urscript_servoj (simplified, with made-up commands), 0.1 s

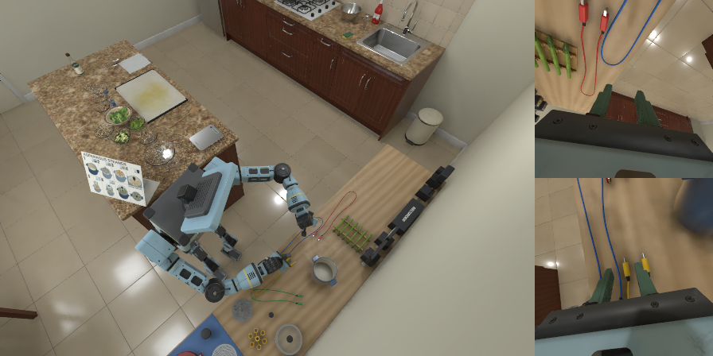R joints 81 2 -78 66 -111 53 -16, 543 142 46, 16 56 -81, 96 -27 1, 37. L joints 101 46 -89 85 -120 107 -50, 544 410 149, -2 55 -84, -100 -4 -1, 41. Torso joints 466. Base. Camera 695 -244 1643, -30 42 -85, 83 55 -2
right: servoj([1.4200, 0.0341, -1.3575, 1.1598, -1.9331, 0.9323, -0.2737])
right: rq_move(168)
left: servoj([1.7698, 0.7989, -1.5581, 1.4911, -2.0946, 1.8647, -0.8758])
left: rq_move(160)
set_torso([0.466])
set_base([0.000, 0.000, 0.0000])

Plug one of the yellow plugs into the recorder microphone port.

right: servoj([1.4165, 0.0280, -1.3584, 1.1469, -1.9323, 0.9270, -0.2814])
right: rq_move(176)
left: servoj([1.7690, 0.7994, -1.5568, 1.4903, -2.0934, 1.8644, -0.8743])
set_base([0.000, 0.000, -0.0001])
